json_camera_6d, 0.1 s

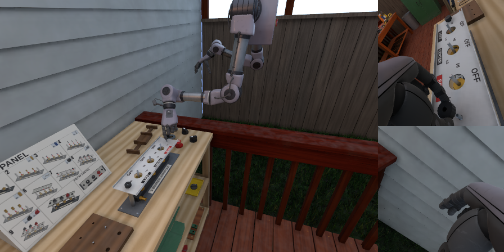R 111 -435 1578, 5 87 49, -93 -14 33, 96, tips 15 -12 123, 26 105 124, 5 106 125, -16 106 122, -40 102 103. L -110 50 1015, 4 87 49, 1 -49 87, 10, tips 14 -28 124, 22 -63 126, 5 -45 63, -12 -43 55, -28 -40 51. Base. Camera 686, -4 -87 -49
{"right": {"position": [0.111, -0.435, 1.578], "rotation": [-0.359, 0.471, -0.806, -0.932, -0.137, 0.335], "gripper": 0.096, "thumb": [0.015, -0.012, 0.123], "index": [0.026, 0.105, 0.124], "middle": [0.005, 0.106, 0.125], "ring": [-0.016, 0.106, 0.122], "little": [-0.040, 0.102, 0.103]}, "left": {"position": [-0.110, 0.050, 1.015], "rotation": [-0.999, 0.032, 0.032, 0.012, -0.491, 0.871], "gripper": 0.010, "thumb": [0.014, -0.028, 0.124], "index": [0.022, -0.063, 0.126], "middle": [0.005, -0.045, 0.063], "ring": [-0.012, -0.043, 0.055], "little": [-0.028, -0.040, 0.051]}, "base": [0.000, 0.000, 0.000]}

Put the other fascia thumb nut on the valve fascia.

{"right": {"position": [0.111, -0.435, 1.578], "rotation": [-0.359, 0.471, -0.806, -0.932, -0.137, 0.335], "gripper": 0.096, "thumb": [0.015, -0.012, 0.123], "index": [0.026, 0.105, 0.124], "middle": [0.005, 0.106, 0.125], "ring": [-0.016, 0.106, 0.122], "little": [-0.040, 0.102, 0.103]}, "left": {"position": [-0.113, 0.051, 1.018], "rotation": [-0.999, 0.032, 0.033, 0.013, -0.491, 0.871], "gripper": 0.000, "thumb": [0.018, -0.039, 0.122], "index": [0.021, -0.051, 0.122], "middle": [0.005, -0.045, 0.063], "ring": [-0.012, -0.044, 0.055], "little": [-0.027, -0.039, 0.052]}, "base": [0.000, 0.000, 0.000]}
